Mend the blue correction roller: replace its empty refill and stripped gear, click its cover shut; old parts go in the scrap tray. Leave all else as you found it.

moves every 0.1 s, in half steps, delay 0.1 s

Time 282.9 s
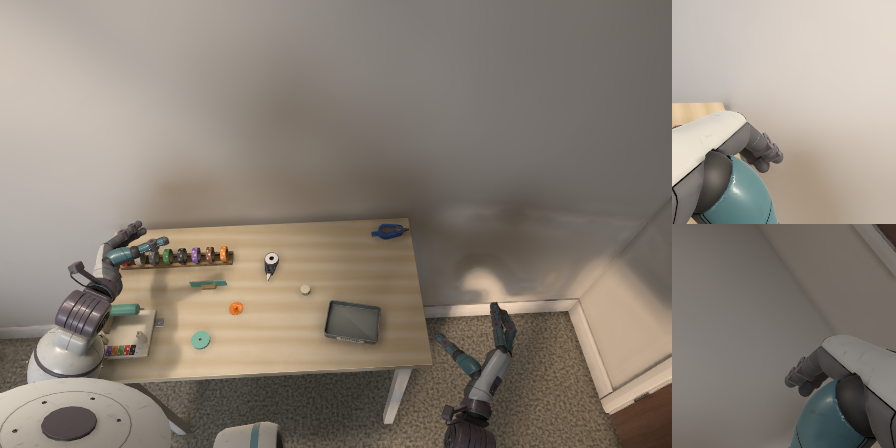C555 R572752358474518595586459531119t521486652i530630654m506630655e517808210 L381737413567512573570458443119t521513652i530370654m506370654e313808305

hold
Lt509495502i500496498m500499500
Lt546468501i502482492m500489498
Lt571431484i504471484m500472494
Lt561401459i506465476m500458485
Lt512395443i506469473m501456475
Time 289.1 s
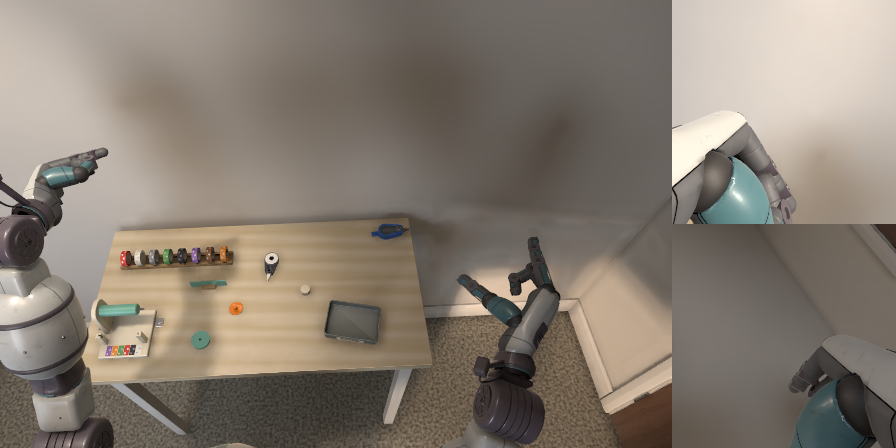C555 R572683358474517595586459531083t521486652i522625654m508554593e516752219 L381668413567511573570458442000t530445600i526439654m509445593e370747292

L500488500501498502500
hold
L499494498500500500500
B501499495
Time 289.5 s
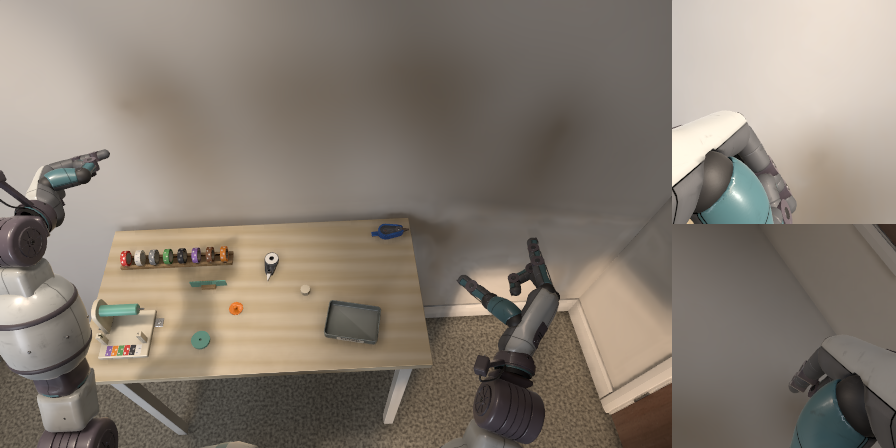C555 R572683358474518595586459531083t521486652i522625654m508554593e516752219 L381669413567512574571459443000t530445600i526439654m509445593e371747293

B505495483
B511490467
B516485452
L508500507 B519481440
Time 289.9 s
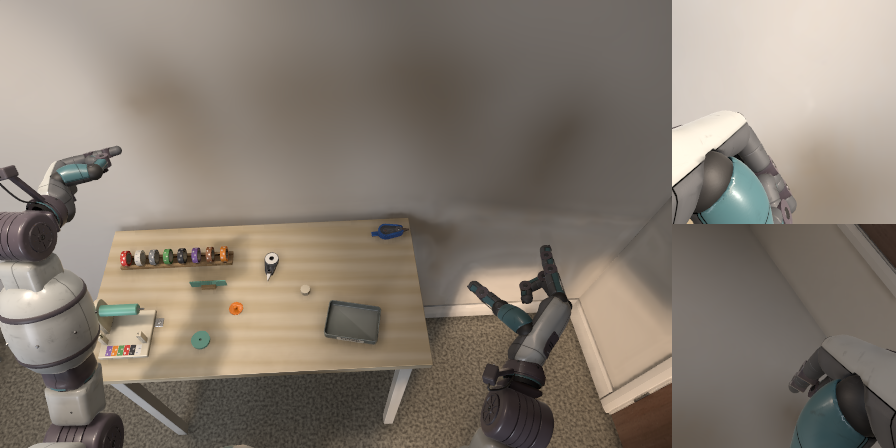C555 R578682353479518596587459527083t521486652i522625654m508554593e517753217 L390668416570512570567458439000t530445600i526439654m509445593e375747297

B521478432
B522477429
B522477430
B520479436
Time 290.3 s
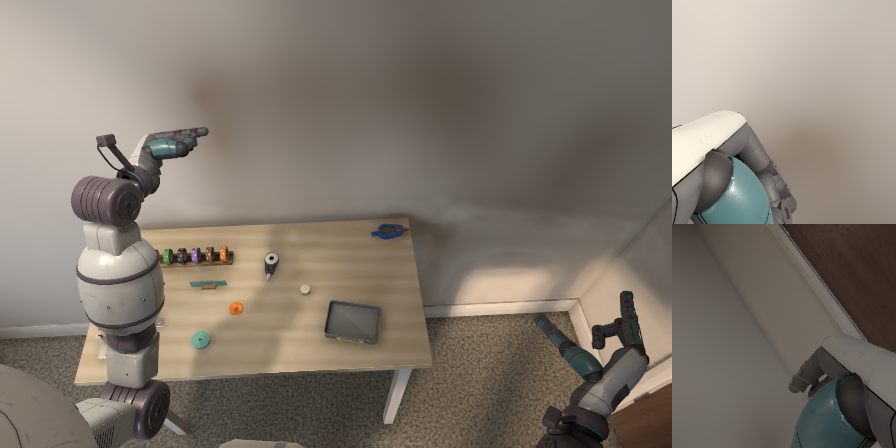C555 R606683331498518598591459510083t521486652i522625654m508554593e520752209 L434668430582512555555458427000t530445600i526439654m509445593e396747315

B517483445
B513487458
B508492474
B503497490
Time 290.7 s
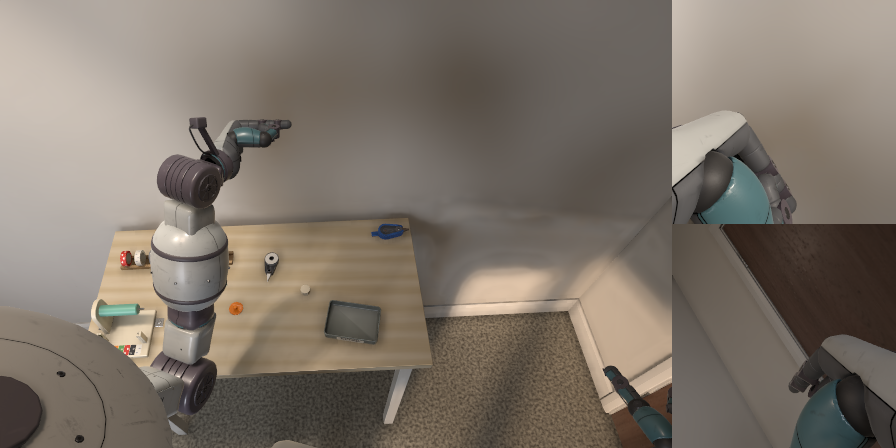C555 R627683308514518597591460495083t521486652i522625654m508554593e520752201 L474668434590512541542458419000t530445600i526439654m509445593e416747327

hold
hold
hold
hold
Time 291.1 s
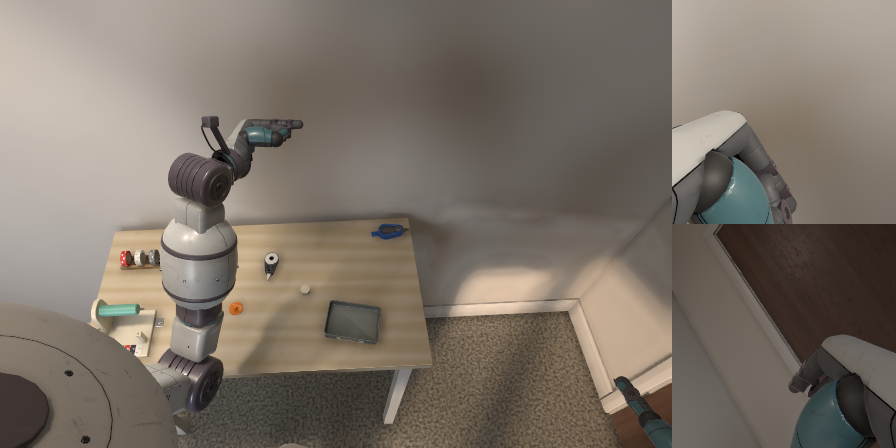C555 R628683305516518597591459493083t521486652i522625654m508554593e520752200 L476668433591512539541458419000t530445600i526439654m509445593e418747328

hold
hold
hold
R497500502i499499500 L500502500
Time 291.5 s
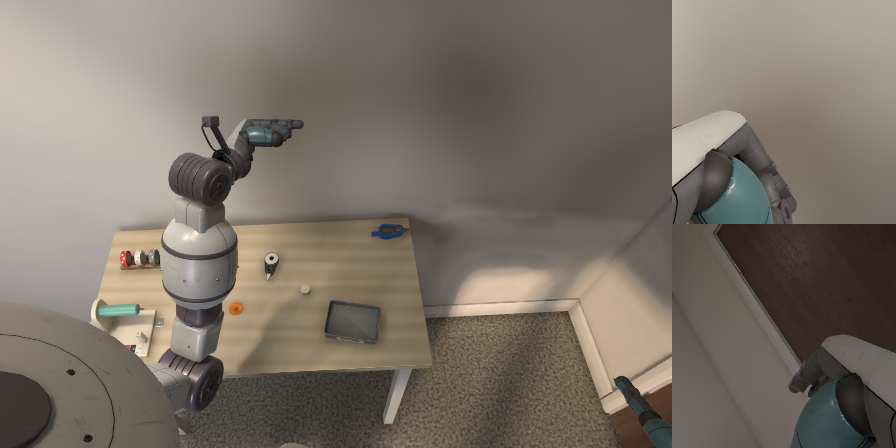C555 R628683305516518597591459493083t521486652i522625654m508554593e520752200 L477668433591512539541458419000t530445600i526439654m509445593e418747328

R491510517t500503501i499496500 L504510503e486504499
R484524537498498501500t500507501i500493500 L509522504501500502500e468508500
R471538562495490498500t500510501i500493499 L513536507501502506500e436510509
R459548583492482498500t500511501i500493499 L518548508503502510500e409506517
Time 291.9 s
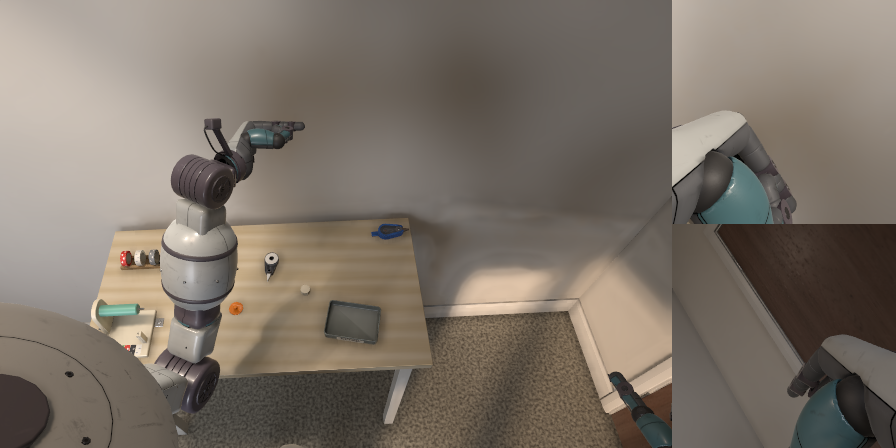C555 R626685308515518597591460493077t522489653i521619656m508554593e519754203 L478670433591512539541459419000t530445600i526439654m509445593e415748328

R454556593487476498500t500510500i500493499 L524560510505504518500e391498527
R454556597485470497500t500510500i500492500 L528568509507506524500e387486536
R455560599483464498500t500511500i500490500 L531574510507506528500e403480536
R457560598483462498500t500511500i500490500 L532574512508506530500e440484524
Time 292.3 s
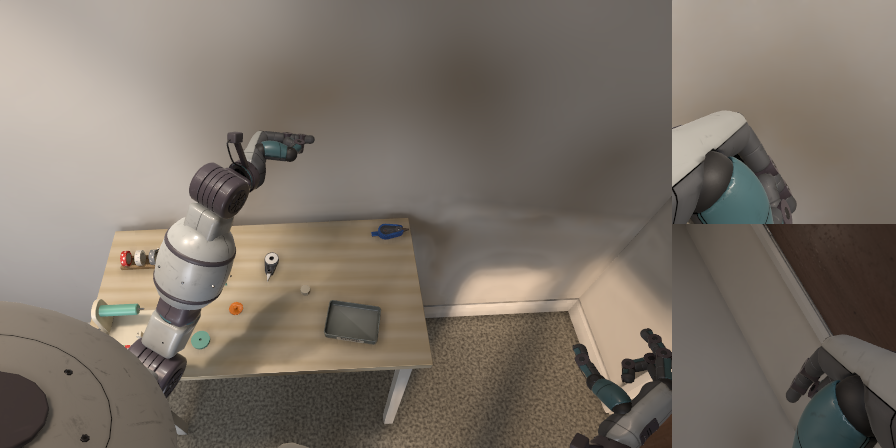C555 R616697327500526597590458512058t522503653i521609655m508554593e524752201 L483683435590522538544467416000t530445600i526439654m509445593e394747333

R457560598482464496500t500510500i500489500 L533574514509506532500e471490514
R456560601482464496500t500510500i500495500 L534574511509506532500e485494511
R454558602482464496500t500499500i500499500 L532574512506506531500e492494509
R454558602480464497500t500509499i501488499m500500498 L532574512506506531500e496494509
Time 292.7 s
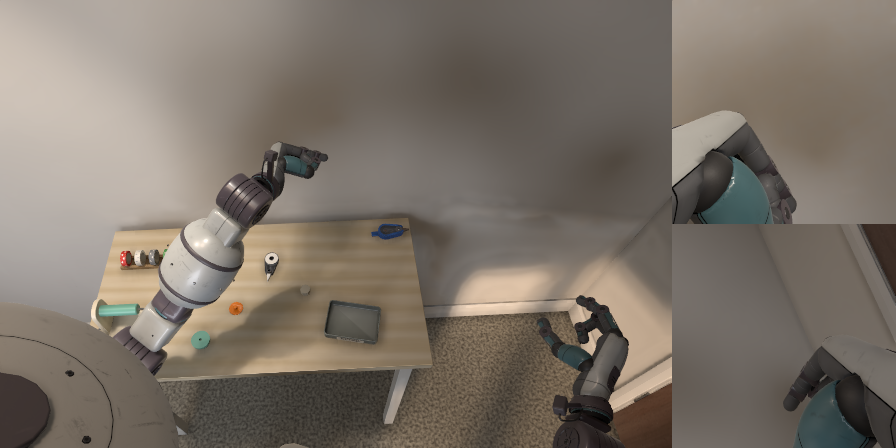C555 R606710348476538589582459540039t522516653i521596655m508554593e545742197 L490699438584540537546483413000t530445600i526439654m509445593e386745337

R454556602481464499500t500499500i500498500m500500501 L532570512508506530500e499492510
R456560601481464499500t500503500m500500501e597454567 L532576512509506532500e500492509
R457560602482464496500t500501500e582464585 L532574512509506532500e504492511
R455558603482464496500e569476601 L534574511508506530500e510492513
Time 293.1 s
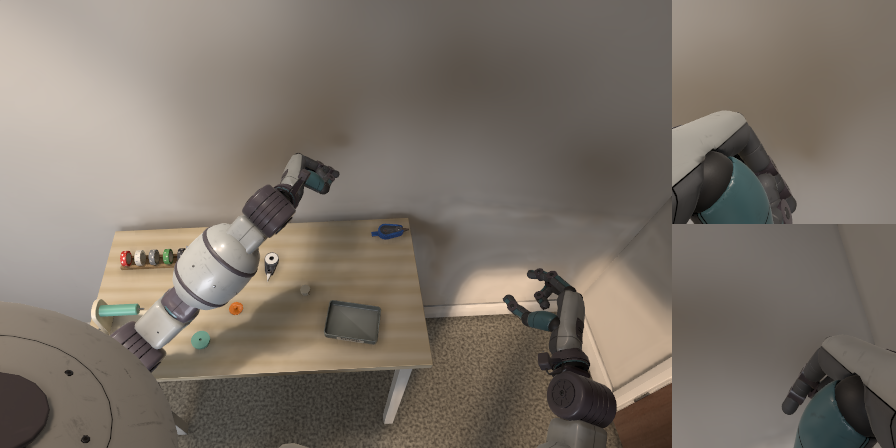C555 R595724369455549574568465565035t522519653i522593655m508554593e566731206 L496716440574557536545498411000t530445600i526439654m509445593e386744339

R453558604482464496500 L534576511508506530500e513494511
R452558603482464496500 L533574514508506530500e516494512
R454554602482466496500 L532570512508506530500e520492514
R456556601483468498500 L533572509507506528500e522492511
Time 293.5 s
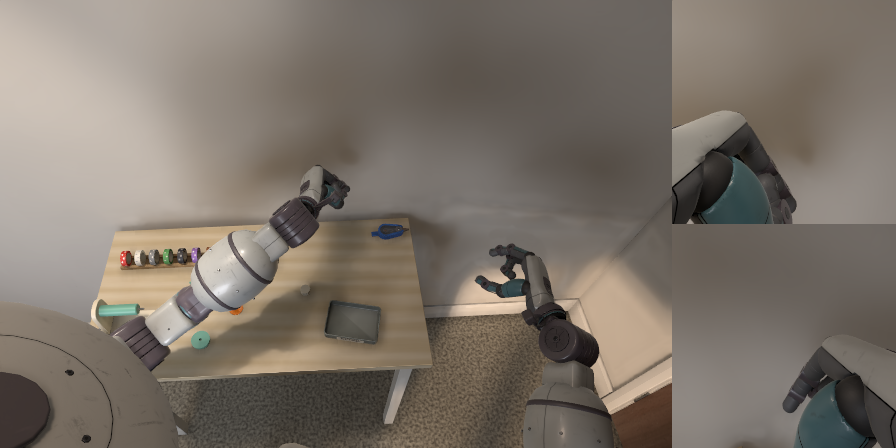C555 R584737390439559553547473584033t522521653i522595655m508554593e578728230 L503733443561570537539513409000t530445600i526439654m509445593e388742341

R454556602483466498500 L533572509507504528500e526492510
R451556605482466496500 L534570511510506529500e530490513
R451560604484466495500 L533574509507506528500e530492508
R451558601484468495500 L530568508507504524500e532494507
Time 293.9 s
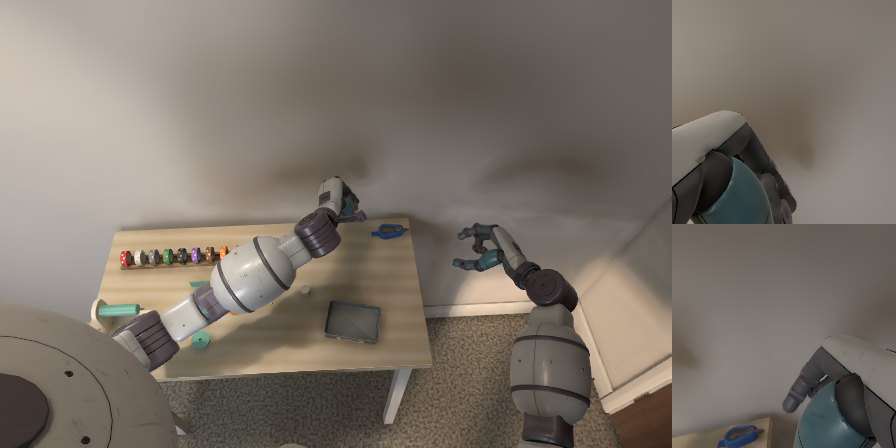C555 R573750411429565528523484596033t522521653i522595655m508554593e577728261 L509749445546580539532527409000t530445600i526439654m509445593e394740344

R456552596484470495500 L526552509504502516500
R456552589485472494500 L517546506502502508500
R458546584488478495500 L514534504502502503500
R462542574491484496500 L508524502
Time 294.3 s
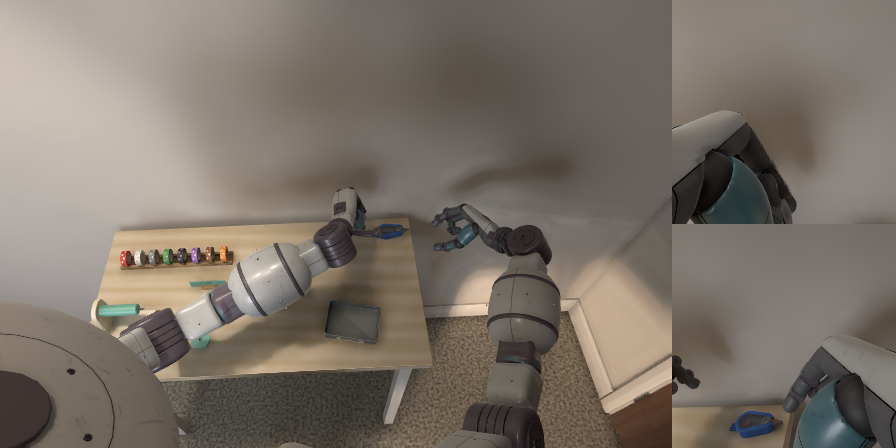C555 R563762431427568503500495600033t522521653i522595655m508554593e569721296 L514761447536584541526534409000t530445600i526439654m509445593e400739345

R466542565494490497500 L505516502
R472536552496494497500 L503510501
R480526539
R488514520
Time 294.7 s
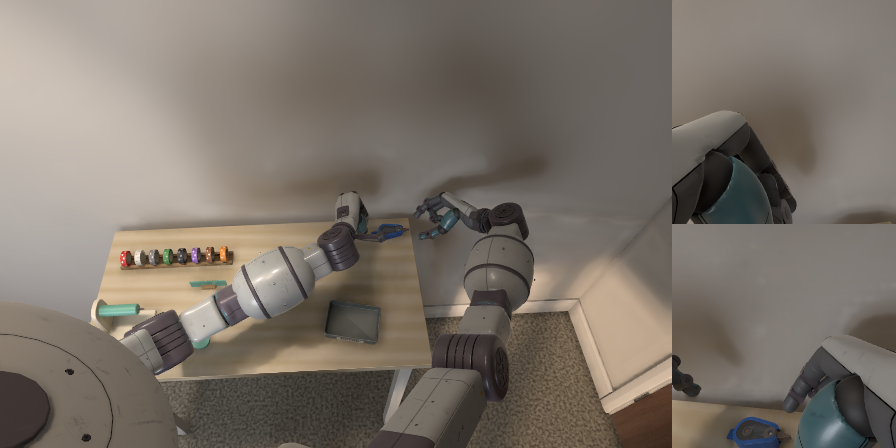C555 R555770445427568493490500599033t522521653i522595655m508554593e557708323 L516766448536584541525534409000t530445600i526439654m509445593e402740344

hold
hold
hold
R486506503 L515512498
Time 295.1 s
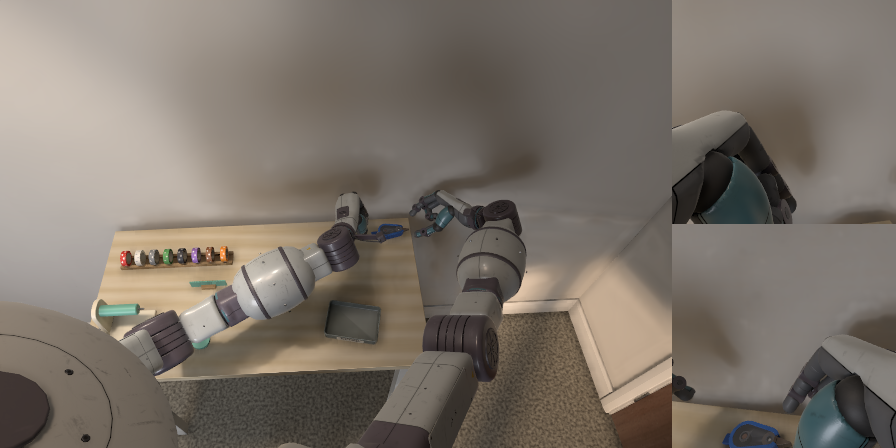C555 R554772447428569493490500599033t522521653i522595655m508554593e554705327 L516766447536584541525534409000t530445600i526439654m509445593e402740344

R466514505 L528530496498500501500
R442526507499500498500 L537552493499498503500e538500495
R429530508 L538560495e542498493
R428534506 L529556495e534500490
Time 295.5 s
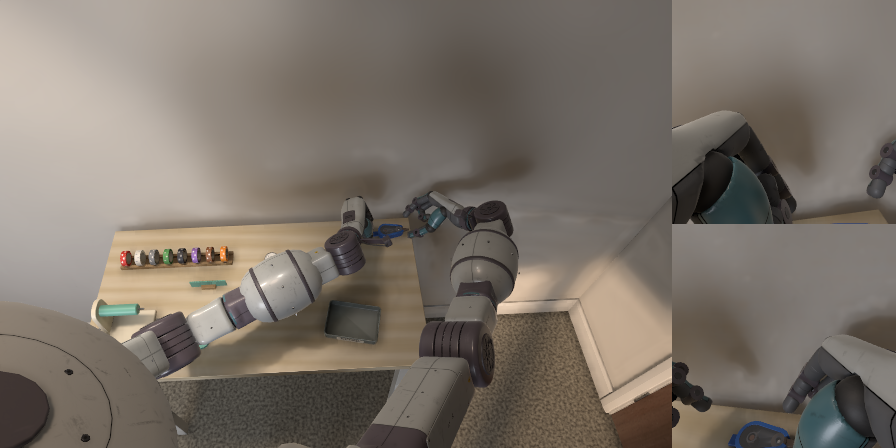C555 R547775448429570493490500600033t522521653i522595655m508554593e552709325 L520772447535584541525534409000t530445600i526439654m509445593e407740343

R439530507 L512542498
R462532505 L503530498
R483530503 L500520500
R497522499 L500508500
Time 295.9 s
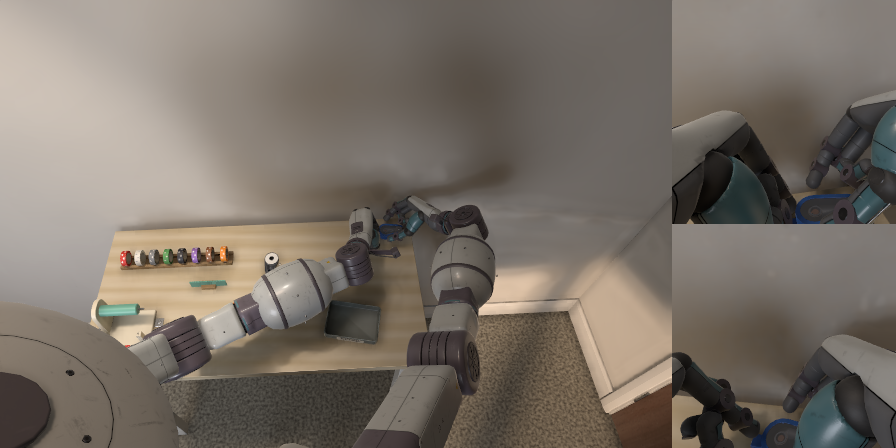C555 R535782449429570493490500599033t522521653i522595655m508554593e547715324 L525781446534584541525534410000t530445600i526439654m509445593e412740341

R500516500
R502510499
R500502500502498499500
hold
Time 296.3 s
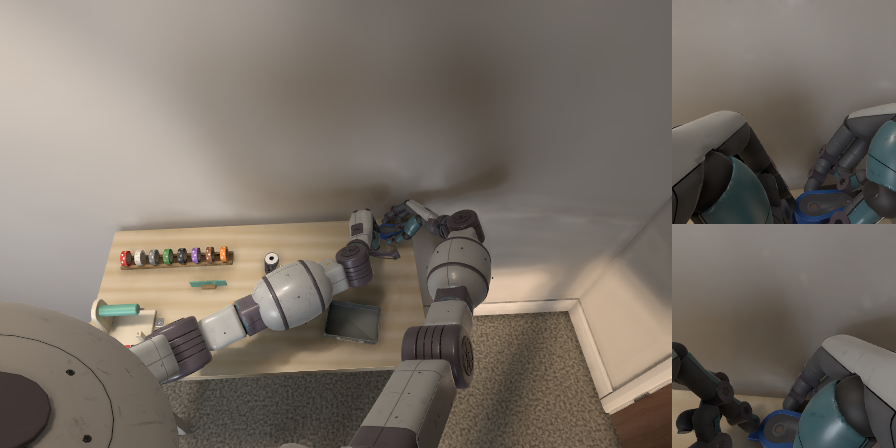C555 R534786449428570493490500600033t522521653i522595655m508554593e545714327 L525782446534584541525534410000t530445600i526439654m509445593e413740341

hold
R498498501t500502500i500498500 L500502500
R498496501t499505500i500495500
hold
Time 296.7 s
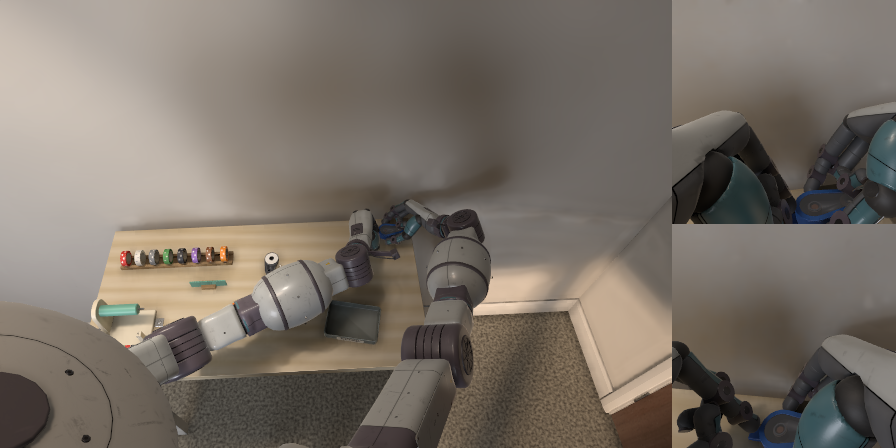C555 R534785449429570493489500599032t522522653i522594655m508554593e545714327 L525783446534584541525534409000t530445600i526439654m509445593e413740341

Rt500504500i501495500
Rt500504500i500495500
Ri500495500
Rt501506499i501493499m500500499
Rt502520496i503480495m500500496
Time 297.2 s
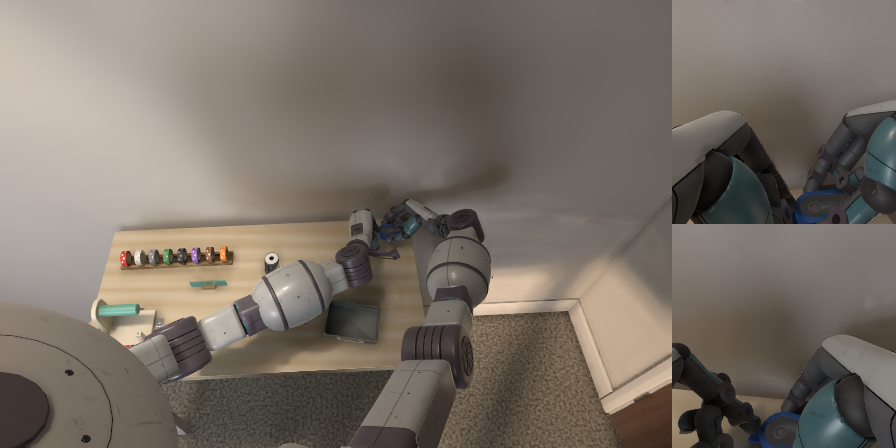C555 R534785449429570493489500599025t521526653i522589655m508554593e545714327 L525783446534584541525534409000t530445600i526439654m509445593e413740341

Rt503533490i505468489
Rt504536489i506465488m500500496
Rt503537488i506464488m500500496
Rm500500496
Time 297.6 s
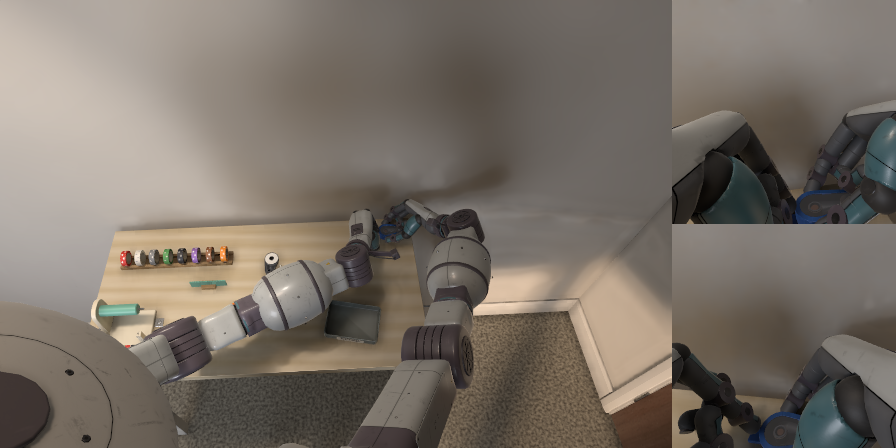C555 R534785449429570493489500599022t521528653i522587654m509554589e545714327 L525783446534584541525534409000t530445600i526439654m509445593e413740341

Rt504537488m500500496
Rm500500496
hold
Rm500500496
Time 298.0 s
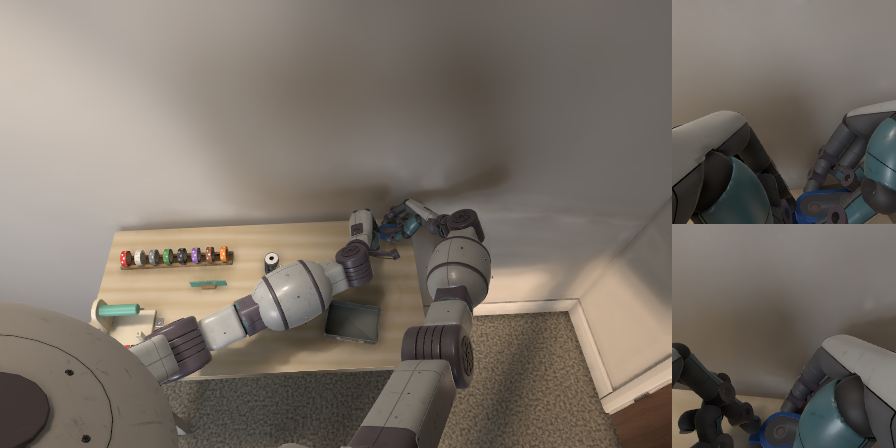C555 R534785449429570493489500599022t521529653i522587655m509555584e545714327 L525783446534584541525534409000t530445600i526439654m509445593e413740341

R499500498
R493500495 L493500495
R487500489m500501498 L484500488
R480500481 L479500482
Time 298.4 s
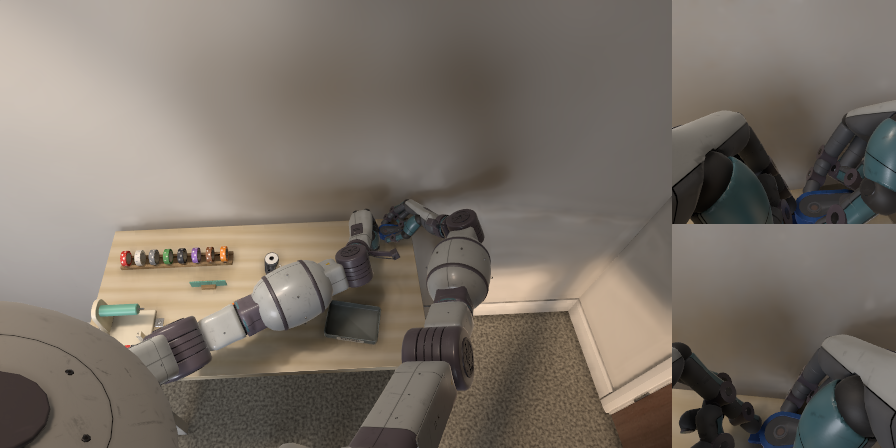C555 R533785449429570493489500599022t521529653i522587655m509555580e545715325 L524782446534584541525534409000t530445600i526439654m509445593e412740340

R477500479 L478498481
R477500483 L480498481
R484500488 L483500487
R492500493 L491500496
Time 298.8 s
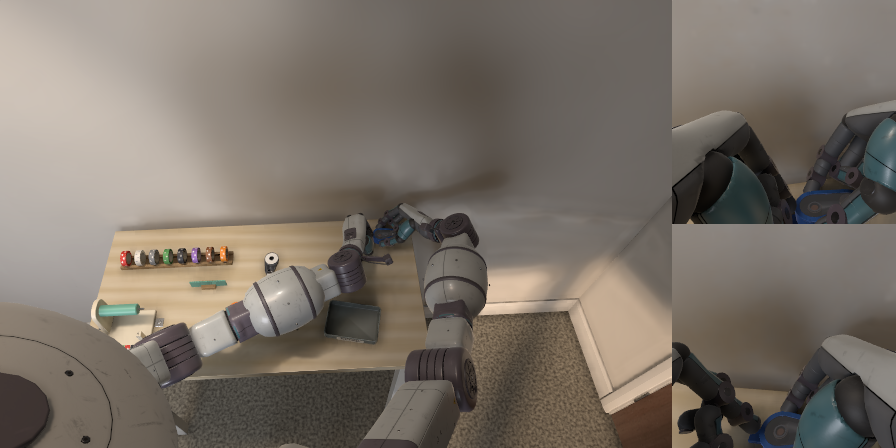C555 R529785445429570493489500599022t521529653i522587655m509556578e547722317 L520782442534584541525534409000t530445600i526439654m509445593e406743338

hold
hold
hold
hold
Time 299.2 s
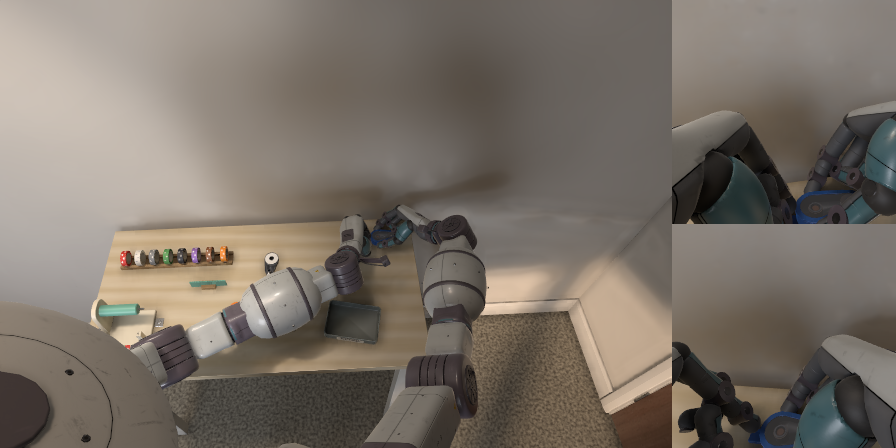C555 R528785444429570493489500599022t521529653i522587655m509556578e547724316 L518782441534584541525534409000t530445600i526439654m509445593e405744337

L499506498
L499520494
L499528494
L498524497
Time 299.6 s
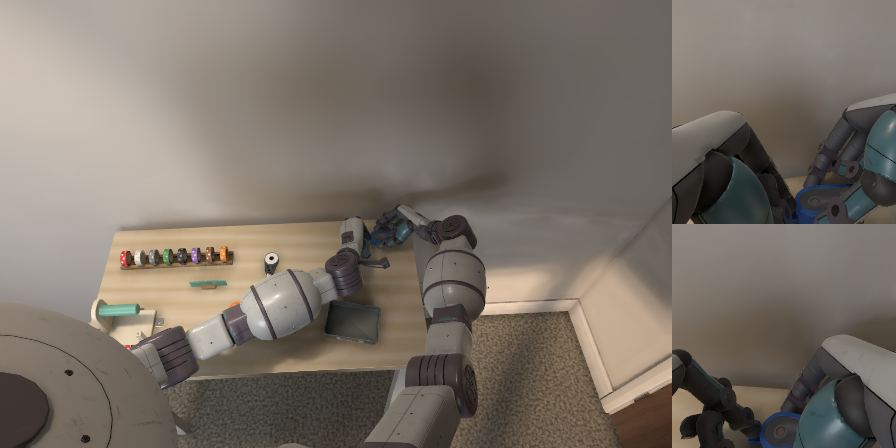C555 R528785444429570493489500599022t521529653i522587655m509556578e547723316 L518785440534584541525534409000t530445600i526439654m509445593e405744337

L500518500
L500522500i500502499
L500528500
L500532500
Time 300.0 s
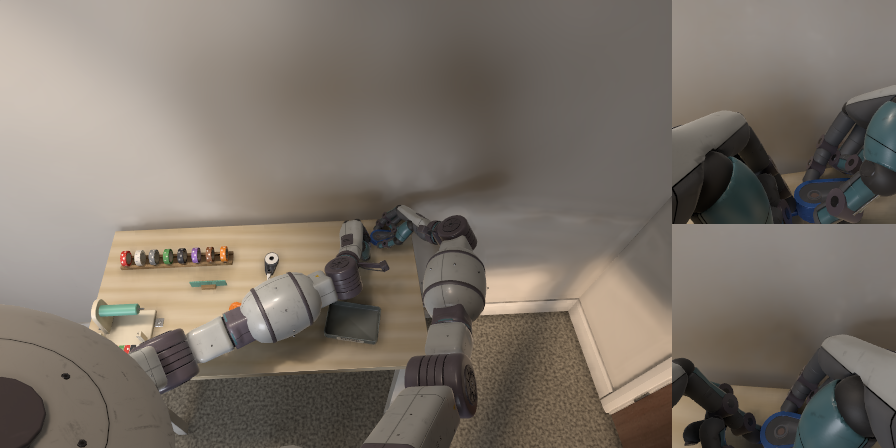C555 R528785444429570493489499599022t521529653i522588655m509556578e547723316 L518786440535584542526535410000t530445600i526439654m509445593e406744336

L500536500i501503499
hold
L499538503
L500536504
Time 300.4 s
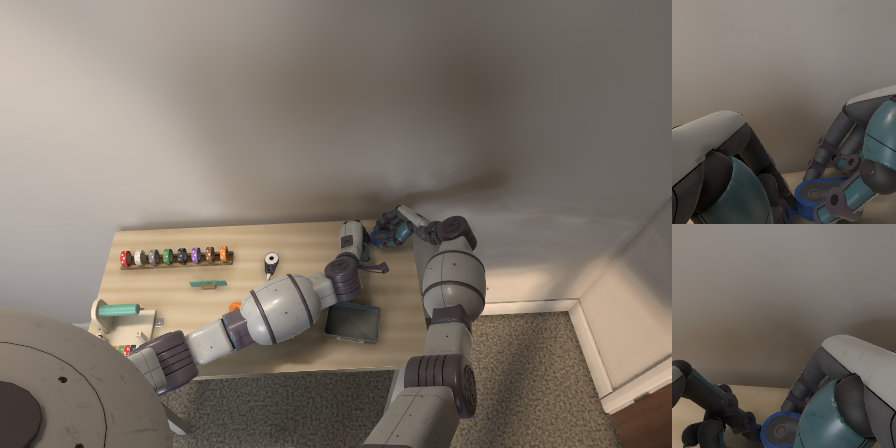C555 R528785444429570493490499599022t521530653i522588655m509556578e547723316 L518786440535583543526536410000t530445600i526437655m509445593e406745335

hold
R500498504 Li500506498
R500494504
R500488504t505535489 Li500507498
R500484504 Li500507497
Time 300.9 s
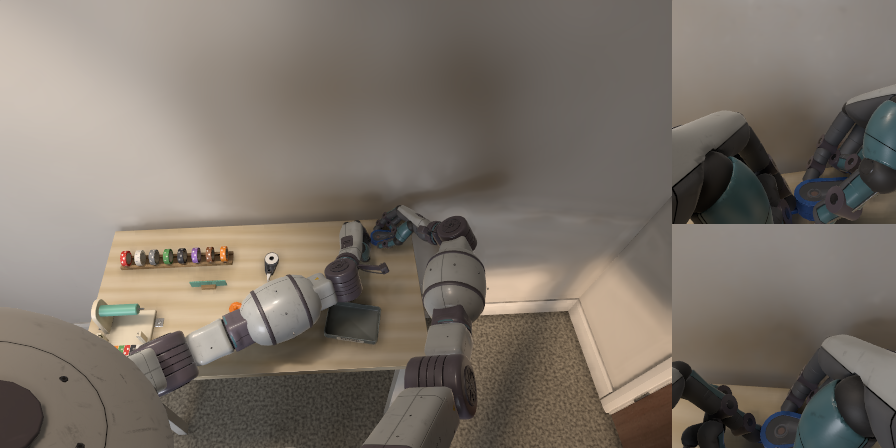C555 R528785444429570493490500599022t521530653i522588655m509556578e547723316 L518786440535583543526536410000t530445600i526437655m509445593e406745335

R500478504 Li501509497
R503476505
R503472505
R505474504 L501532502
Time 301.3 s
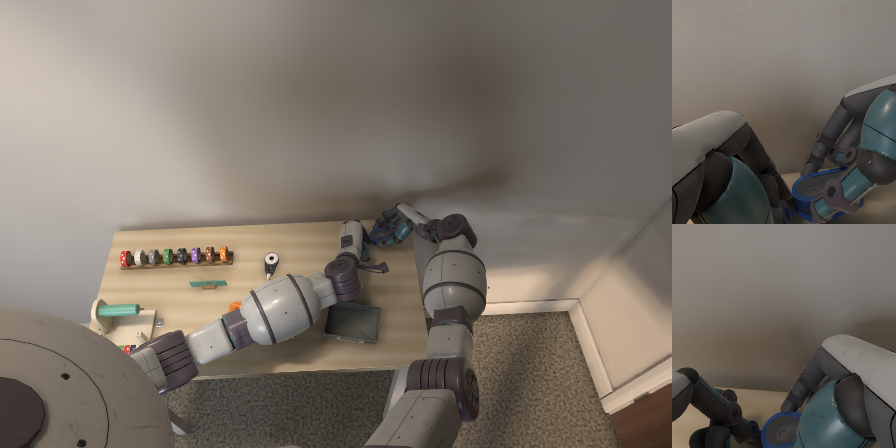C555 R527782444429570493490499599022t521530653i522588655m509556578e548724315 L518786440535583543526536410000t530446600i526440654m509445593e405745335

R505474504498500501500e518494492 L501526502
R509468508 L499514503
R514468508 L499500503i501508497
R515474506 L498480501
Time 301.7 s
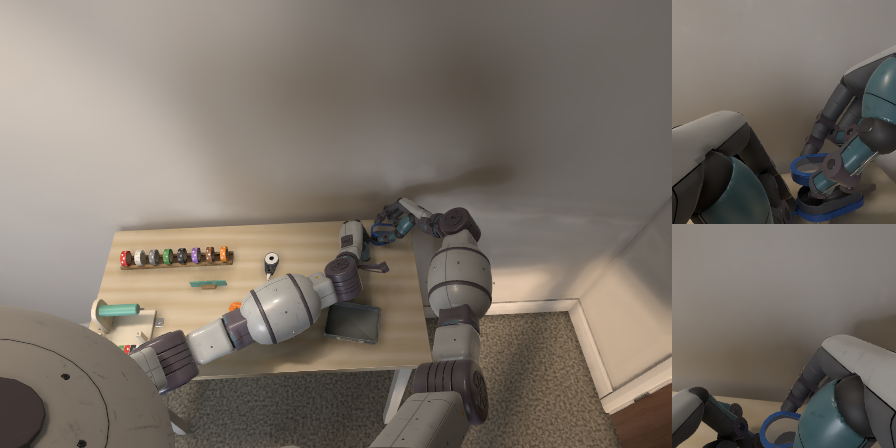C555 R528776444429570493490500599022t522529653i522588655m509556578e551723313 L518786440535583543525535410000t530446600i526439654m509445593e405745335

R514478501 L496460500e490494510
L491448500i500501500e485492513
L487458498i500499501e485494506
L488476495i500497501e488498502
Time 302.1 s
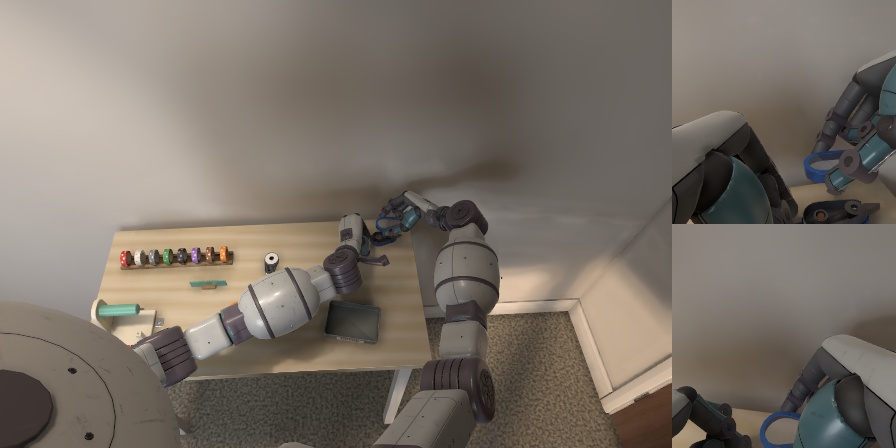C555 R531770445429570493490500599022t522529653i522588655m509556578e554721313 L517778440535584542525535410000t530446600i526444652m509445593e403744337

L493484499i500498501
Li500499500
L499502498
Li499500500
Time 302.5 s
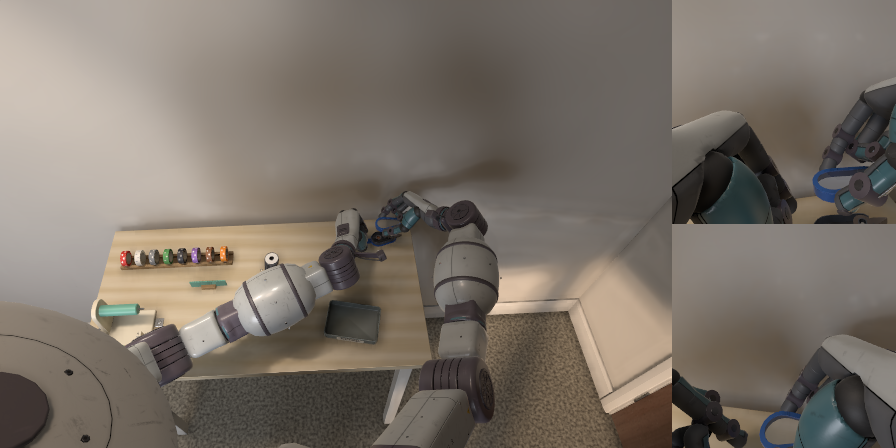C555 R531771445429570493489500599022t522529653i522588655m509556578e553721313 L515774440534584542525534410000t530446600i526440654m509445593e401744338

Li499498501
Li500499500
hold
R499508498 L501508497
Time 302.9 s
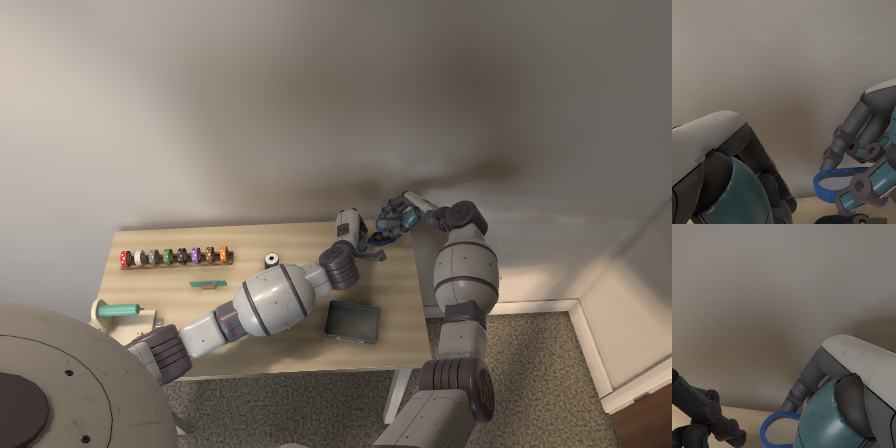C555 R531771445429570493490500599022t522529653i522588655m509556578e553721313 L515774440534584542525534410000t530446600i526440654m509445593e401744338

R499508498 L501510497i500499500
L499508498
hold
hold
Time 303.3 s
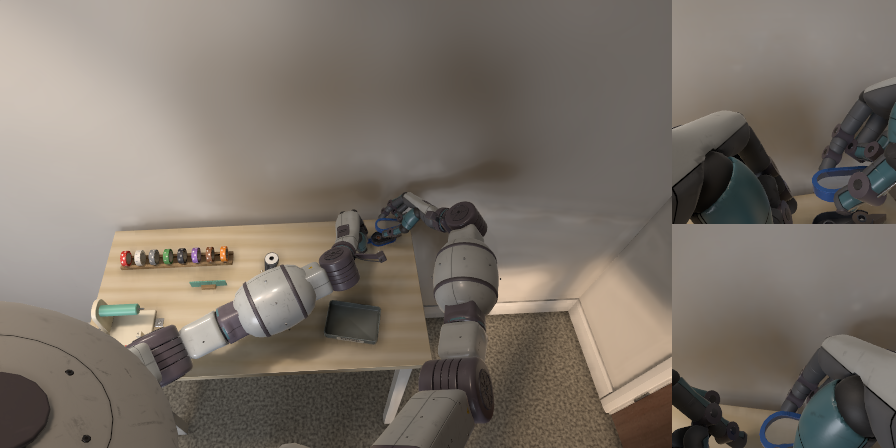C555 R530772445429570493490500599022t522529653i522588655m509556578e553722313 L515775440534584542525534410000t530446600i526441653m509445593e401744337

hold
Ri507462487m499496503
hold
Rm499496503
Rt505534489m500496503
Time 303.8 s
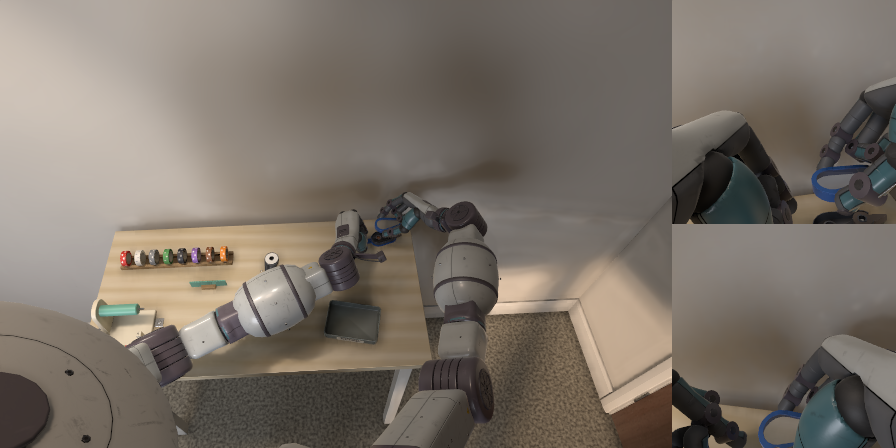C555 R531772445429570493490500599020t521530653i528588656m508552581e553722313 L515775440534584542525534410000t530446600i526441653m509445593e401744337

Rt507534489m500496503
Rt508534489i499463486m500496503
hold
hold
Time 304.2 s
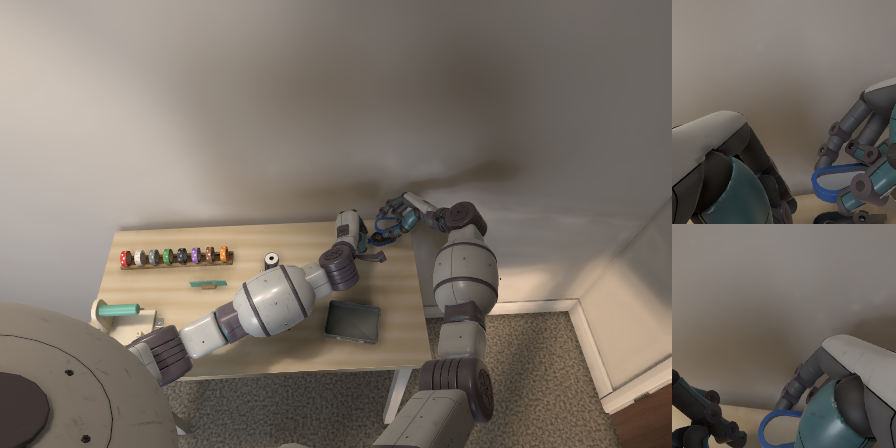C555 R530772445429570493490500599018t520530653i527588655m508547585e553722313 L515775440534584541525534410000t530446600i526441653m509445593e401744337

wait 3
R500500500
hold
hold
R500500500
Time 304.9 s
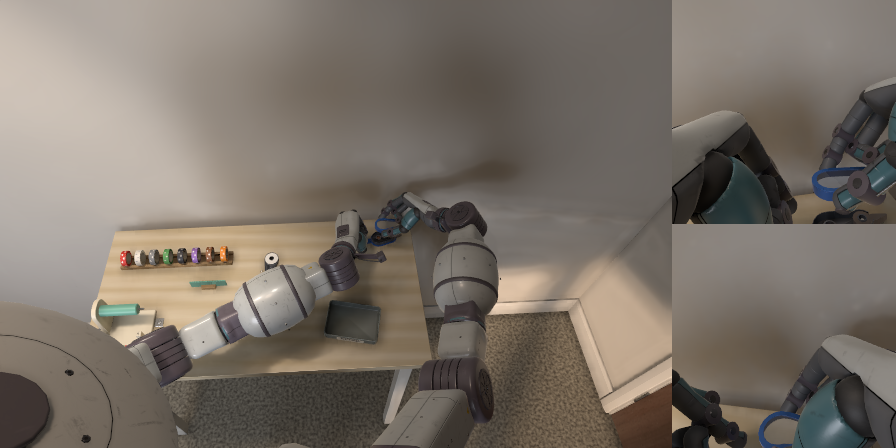C555 R530772445429570493490500599018t524529653i522587655m508546585e553722313 L515775440534584541525534410000t530446600i526441653m509445593e401744337

hold
Lt500499500i499498501
Lt500498504i498488503
Lt497509534i496466505
Lt494538552i496452503
Lt493560543i497443497
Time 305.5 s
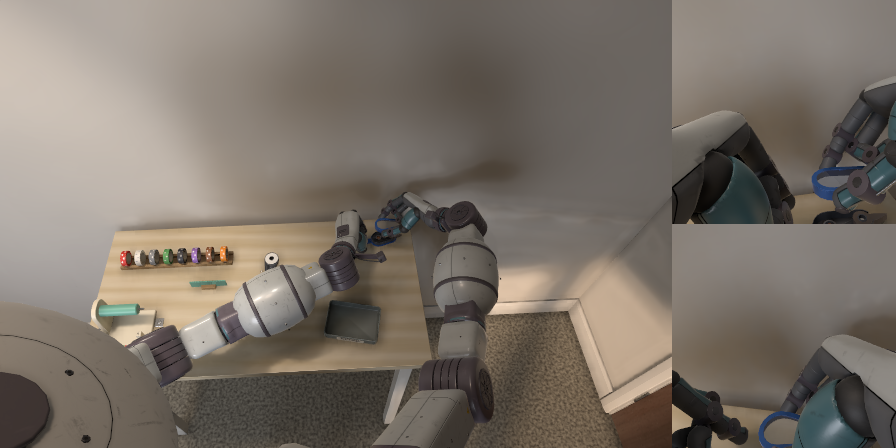C555 R530771445429570493489500599018t524529653i522587655m508546585e553721313 L515775440534584541525534410000t529445610i524429657m509445593e401744337

Lt495557518
Lt498532502i500475495
Lt499513498
Lt500505499
